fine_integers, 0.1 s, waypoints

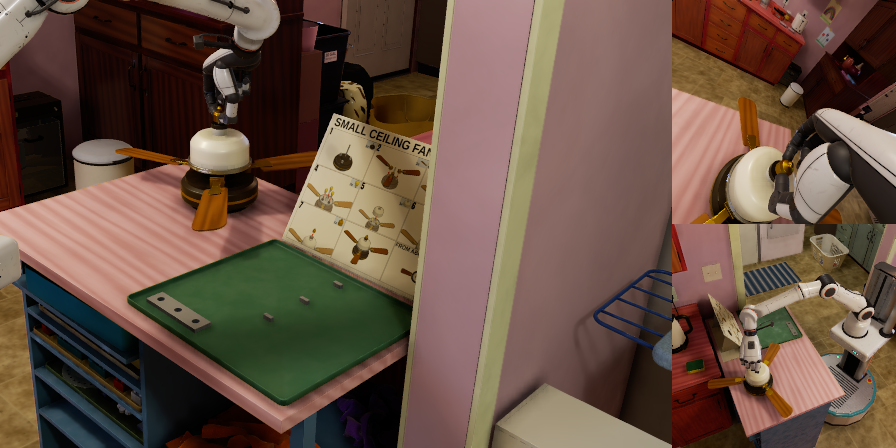R 742 -165 190, -1 0 -100, 64 77 0, 9, tips 24 45 154, 25 87 156, 9 62 98, -14 57 88, -30 56 80. Base. Camera -764 -1047 765, 84 33 -42, 39 -92 6
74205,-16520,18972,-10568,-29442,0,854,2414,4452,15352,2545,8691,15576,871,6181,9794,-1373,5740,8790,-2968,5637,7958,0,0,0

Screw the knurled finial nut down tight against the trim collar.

74201,-16562,19105,-15434,-27378,15,0,2515,4901,15225,2632,8148,15398,870,6180,9405,-1373,5839,8395,-2918,5730,7670,49,51,2
